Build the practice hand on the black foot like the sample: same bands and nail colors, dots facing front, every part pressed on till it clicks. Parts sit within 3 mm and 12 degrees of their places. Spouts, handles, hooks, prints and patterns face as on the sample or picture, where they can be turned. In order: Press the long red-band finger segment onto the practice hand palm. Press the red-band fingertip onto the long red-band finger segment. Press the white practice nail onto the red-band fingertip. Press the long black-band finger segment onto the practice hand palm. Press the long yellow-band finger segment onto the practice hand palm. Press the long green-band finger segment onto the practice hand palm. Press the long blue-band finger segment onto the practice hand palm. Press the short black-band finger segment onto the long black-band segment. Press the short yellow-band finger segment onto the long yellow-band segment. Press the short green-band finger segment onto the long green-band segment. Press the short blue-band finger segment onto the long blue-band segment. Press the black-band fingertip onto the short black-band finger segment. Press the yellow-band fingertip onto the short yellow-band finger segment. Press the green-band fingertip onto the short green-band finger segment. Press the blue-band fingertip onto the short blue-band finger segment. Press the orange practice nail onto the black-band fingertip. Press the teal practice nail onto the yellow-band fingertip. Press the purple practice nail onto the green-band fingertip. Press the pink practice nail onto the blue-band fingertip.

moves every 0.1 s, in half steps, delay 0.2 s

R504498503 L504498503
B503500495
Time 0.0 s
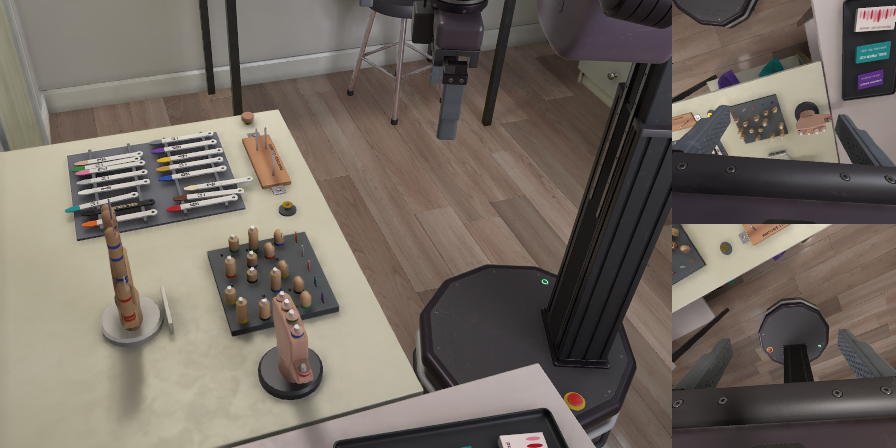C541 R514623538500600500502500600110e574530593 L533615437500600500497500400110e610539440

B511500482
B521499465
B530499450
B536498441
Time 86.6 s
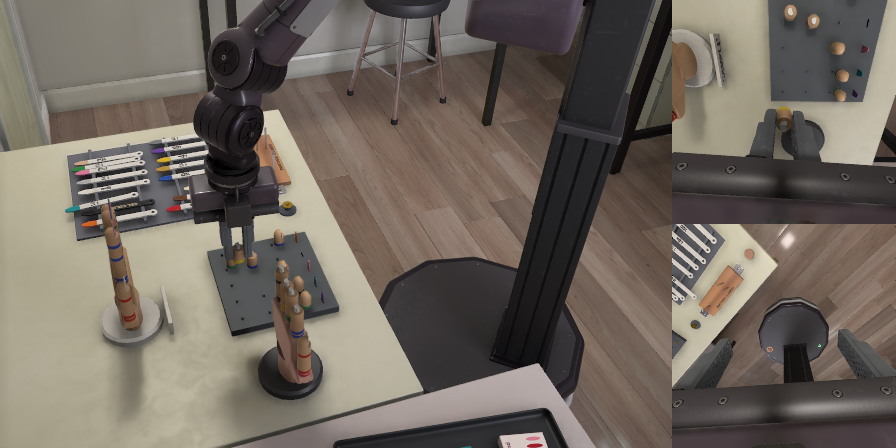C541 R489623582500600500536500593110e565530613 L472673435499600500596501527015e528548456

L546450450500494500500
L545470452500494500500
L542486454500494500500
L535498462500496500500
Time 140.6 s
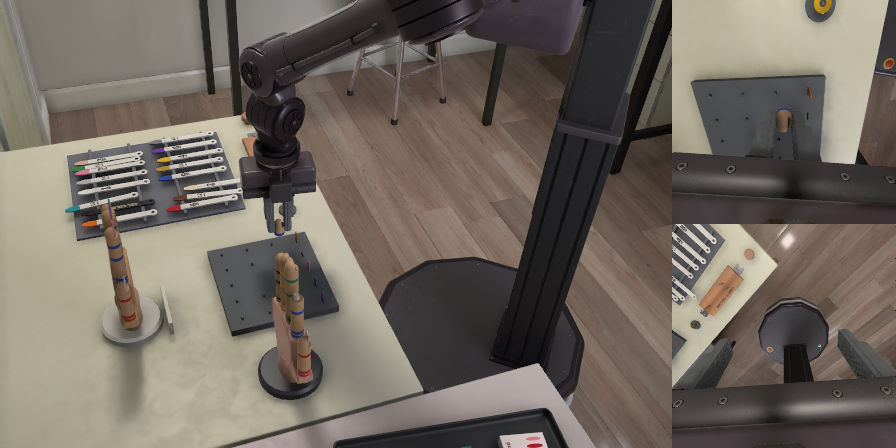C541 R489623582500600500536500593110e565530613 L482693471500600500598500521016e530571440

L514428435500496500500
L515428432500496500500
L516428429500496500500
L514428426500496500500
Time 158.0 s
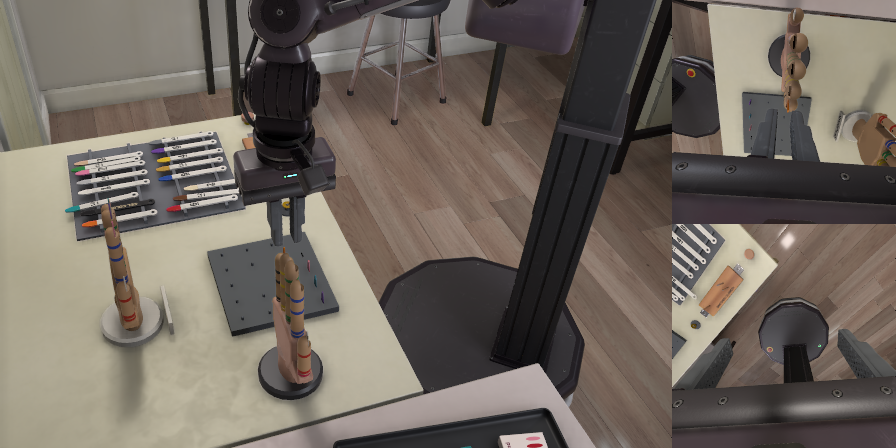C541 R489623582500600500536500593110e564530613 L488654424500600499406500467013e559560438

L516528544
L515548546
L515564546
L516576548
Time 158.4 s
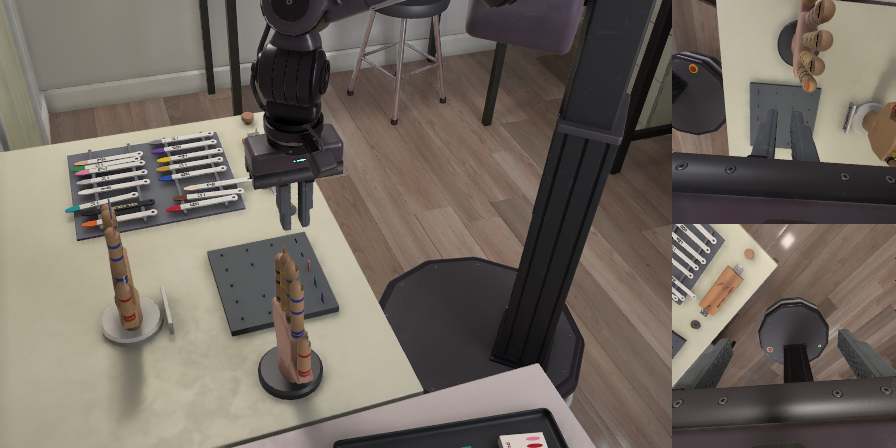C541 R489623582500600500536500593110e564530613 L491658433500600499406500467013e561562437

L516582548
L515584546501498502500
L516584544
L515580542500500500500
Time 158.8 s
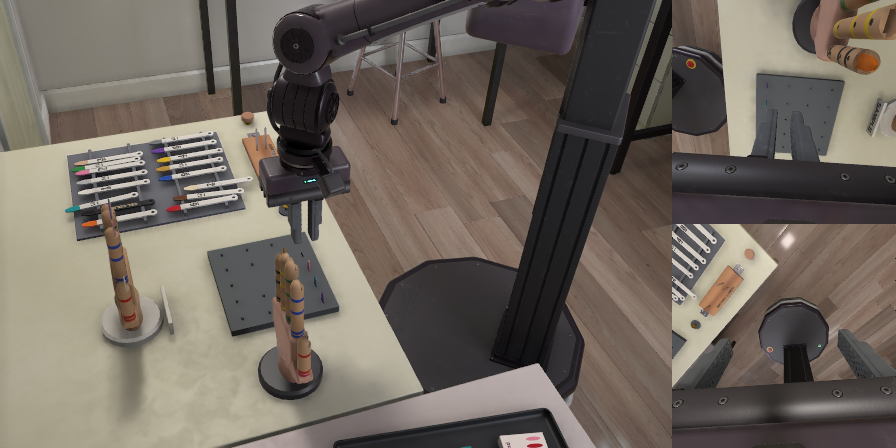C541 R489623582500600500536500593110e564530613 L494676443500600500406500467013e556568435

L512574537
L510560529
L509546522
L507524514
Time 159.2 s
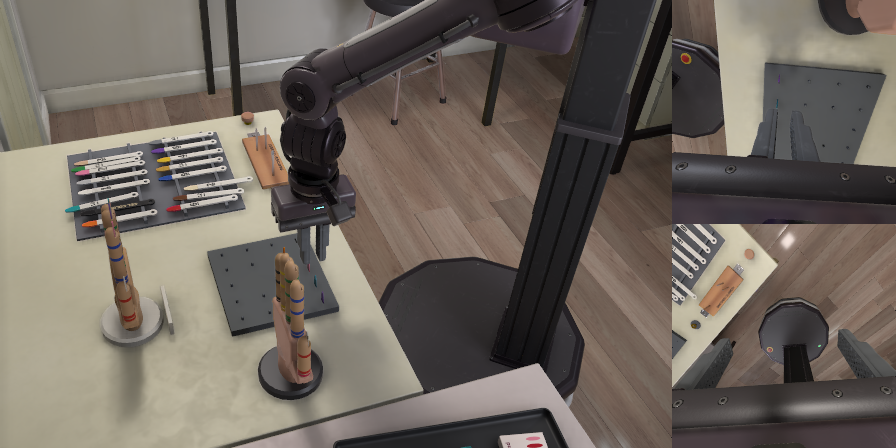C541 R489623582500600500536500593110e564530613 L496694451501600500406500467013e548575433

hold
L503498501
hold
hold
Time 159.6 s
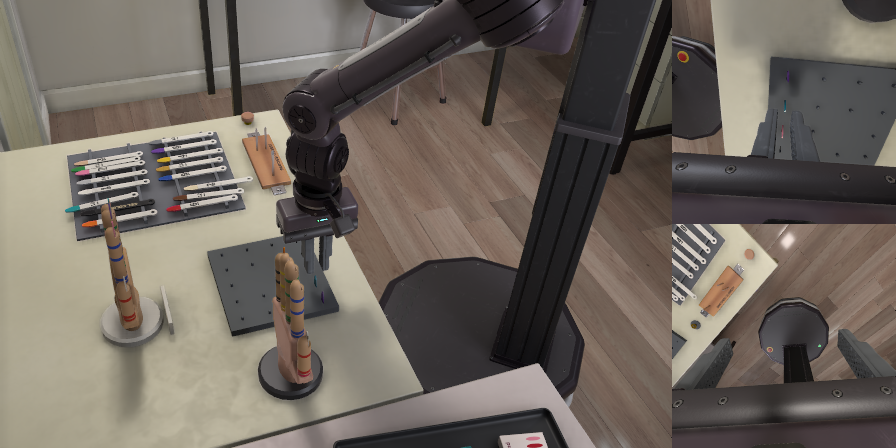C541 R489623582500600500536500593110e564530613 L497698454500600500406500466013e546576433

L502504499
L502512499
L503520501
L501522502
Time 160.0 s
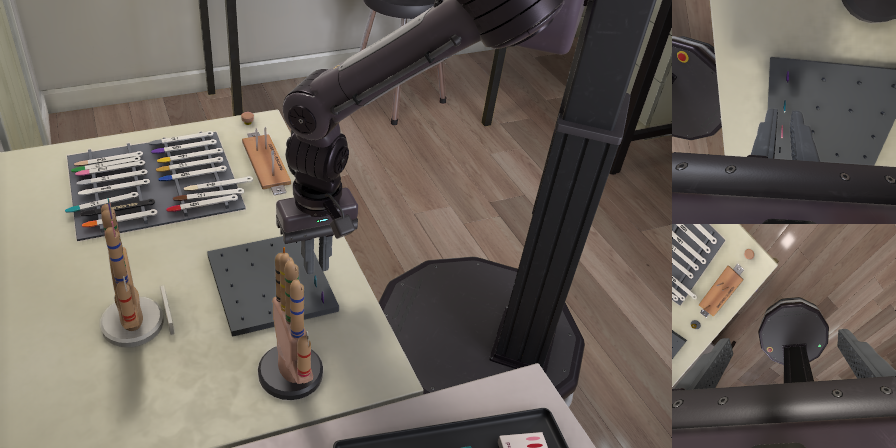C541 R489623582500600500536500593110e564530613 L497699453500600500406500466013e545577433

L501518502
L503512501
L504506503
hold
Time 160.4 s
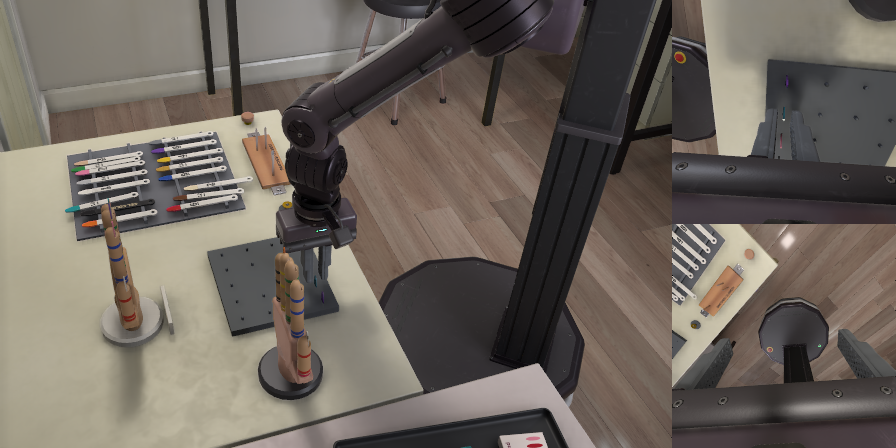C541 R489623582500600500536500593110e564530613 L497704453500600500406500466013e543579433

hold
L500498500500498500487
hold
L503498501
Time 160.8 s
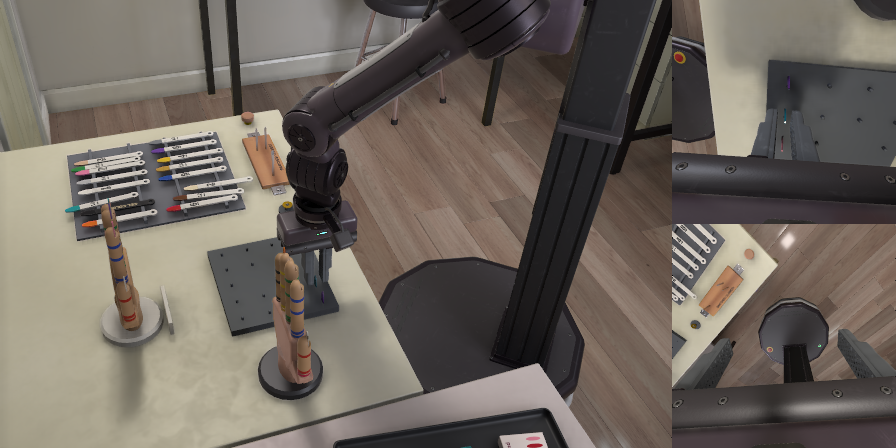C541 R489623582500600500536500593110e564530613 L497705454500600500406500466013e543580433

hold
hold
hold
hold
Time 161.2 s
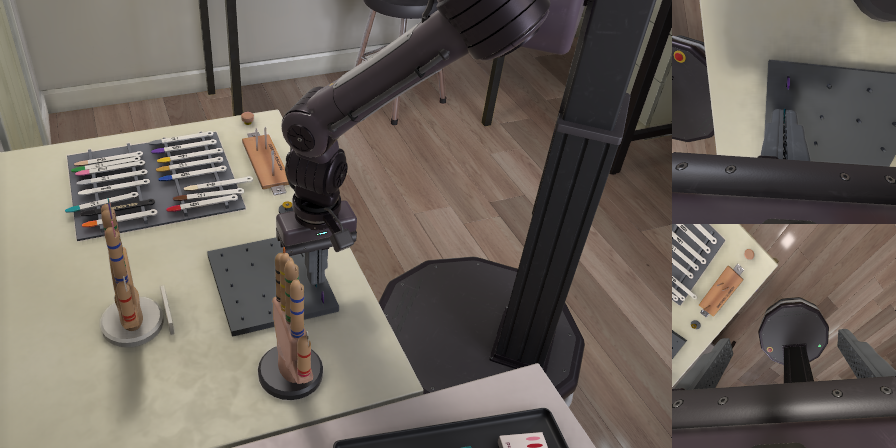C541 R489623582500600500536500593110e564530613 L497705453500600500406500466001e543580433

hold
L503476501
L502454499e524484499
L501436493e534478501
L499424480
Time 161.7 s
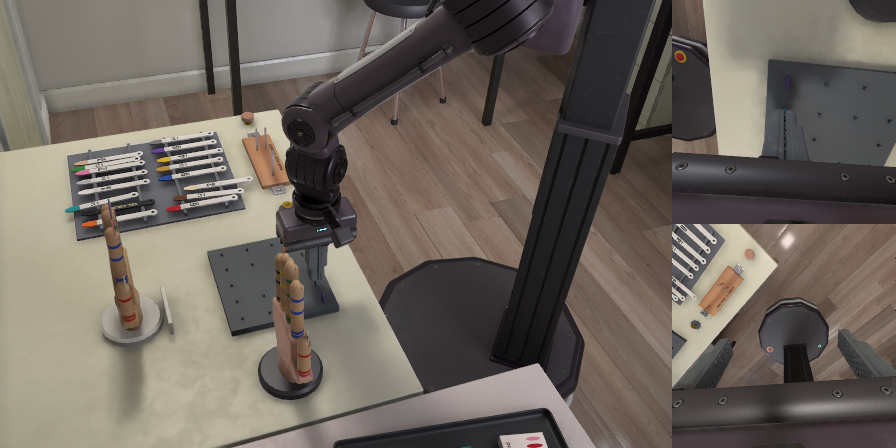C541 R489623582500600500536500593110e564530613 L497700453500600500406500466000e546577433

L498414470
L494408462
L493406456
L492404453
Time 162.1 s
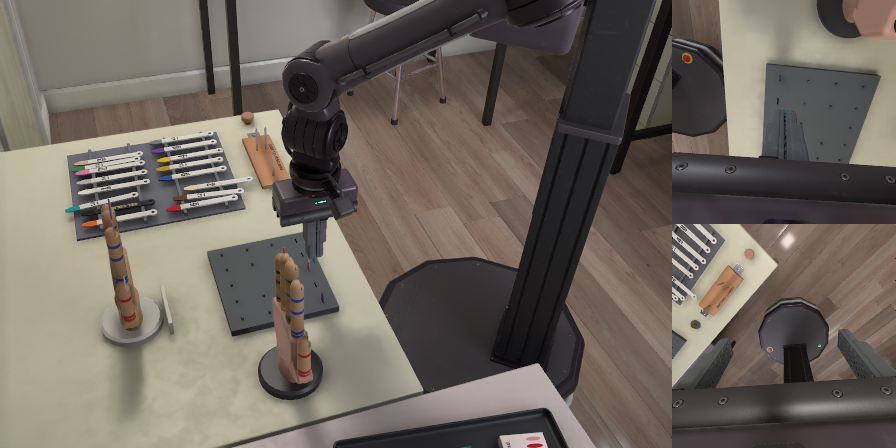C541 R489623582500600500536500593110e564530613 L496681447500600500406500466000e556569434

L492404448
L493410447
L493420447
L492430448
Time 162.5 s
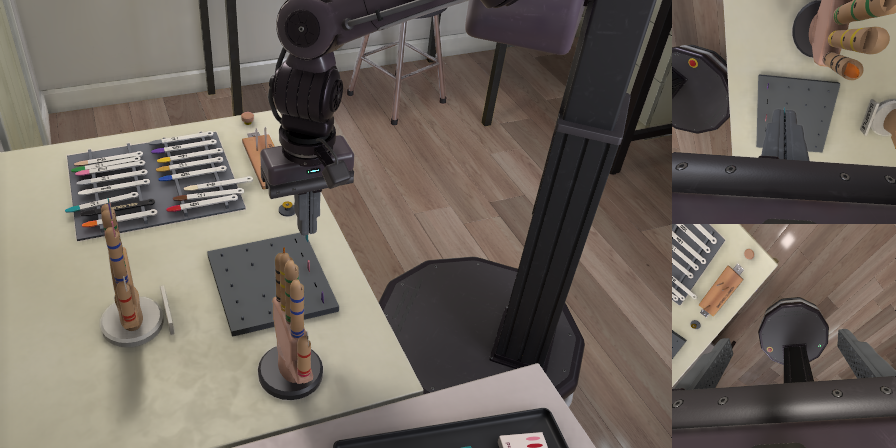C541 R489623582500600500536500593110e564530613 L493661435500600500406500466000e562562438

L492446448
L492462450
L492478454
L495492460
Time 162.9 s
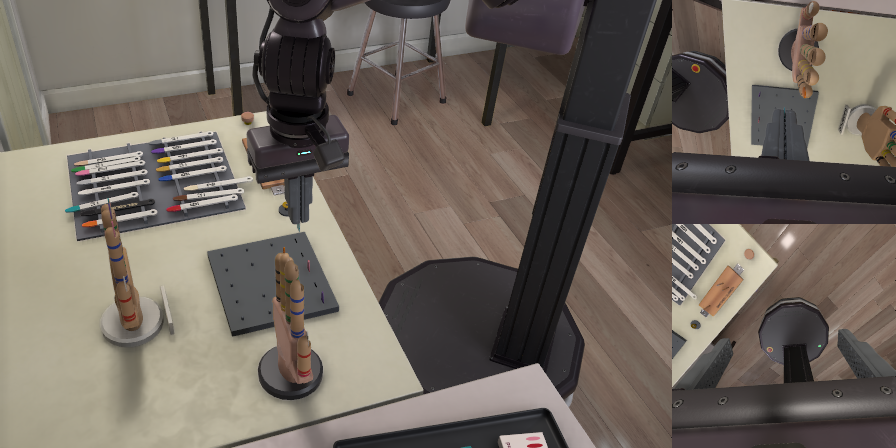C541 R489623582500600500536500593110e564530613 L491649424500600500406500466000e561558440

L497504468
L499506476
L500504487
hold
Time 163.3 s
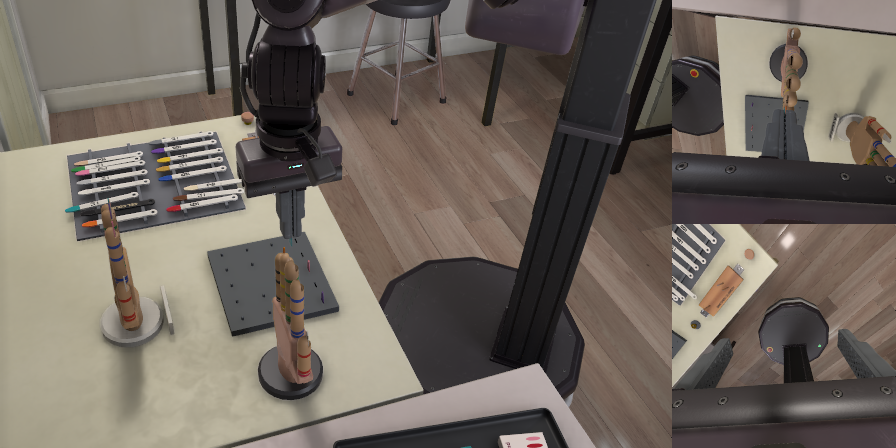C541 R489623582500600500536500593110e564530613 L489649416501600500406501466000e558558440

hold
hold
hold
L504504503
L504508503
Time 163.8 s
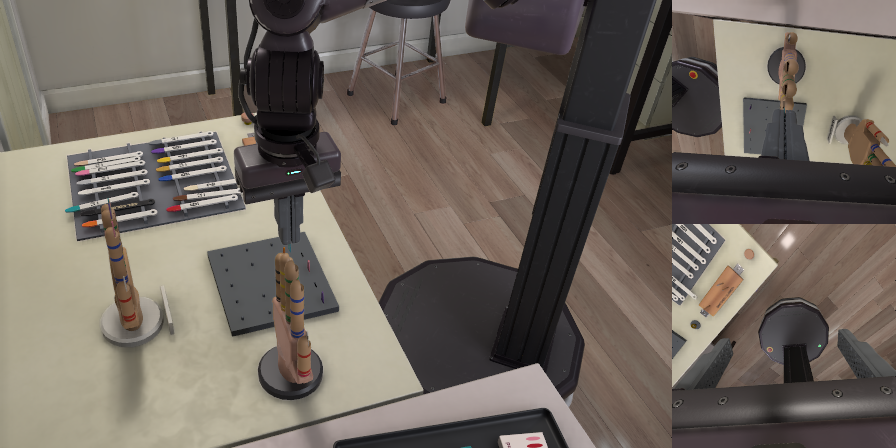C541 R489623582500600500536500593110e564530613 L489649416500600500406500466000e558558440

L504512503
L503512501
L502510499
L500508500
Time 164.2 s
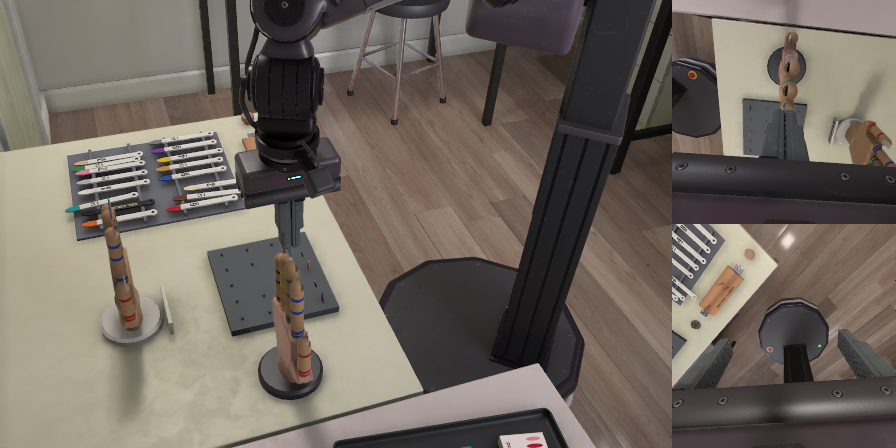C541 R489623582500600500536500593110e564530613 L489652416501600500406500466000e557559439

L501508502
L501508502
L501508502
L503506501
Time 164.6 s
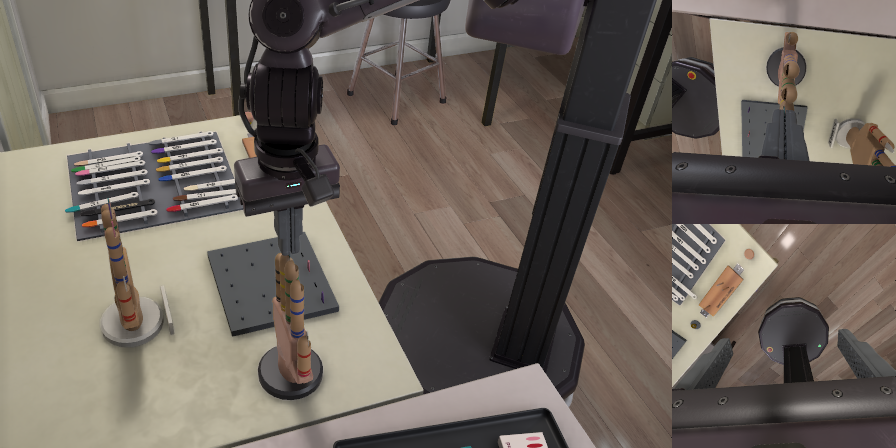C541 R489623582500600500536500593110e564530613 L489654416501600500406501466000e557560439

hold
hold
L503508501
L503514501
L503518501
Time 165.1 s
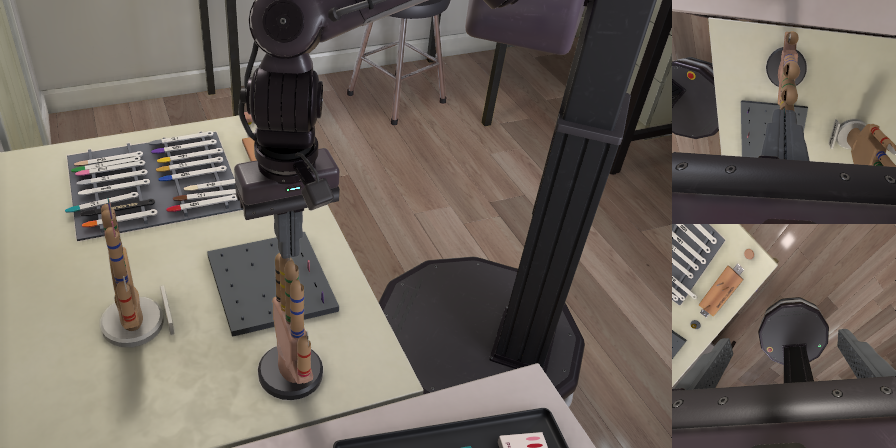C541 R489623582500600500536500593110e564530613 L489655416500600500406500466000e557560438

L503522501
hold
hold
L503508501
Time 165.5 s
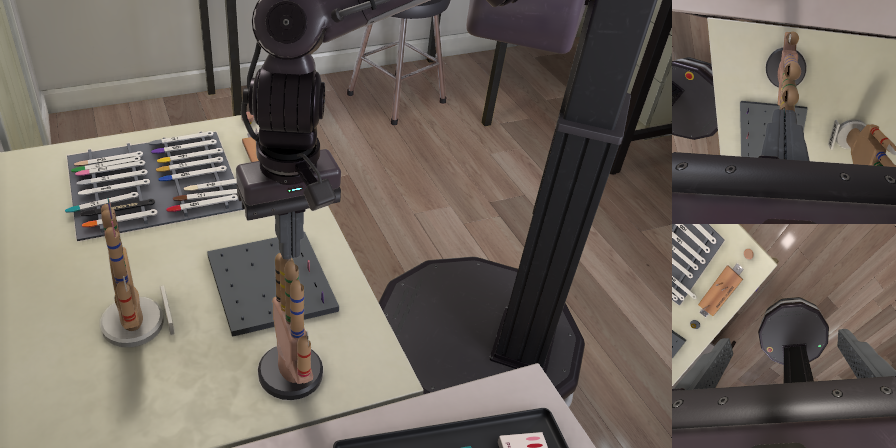C541 R490623583500600500536500593110e564530612 L489655416500600499406500465000e556561438

L503496501
L503494501
hold
L504494503
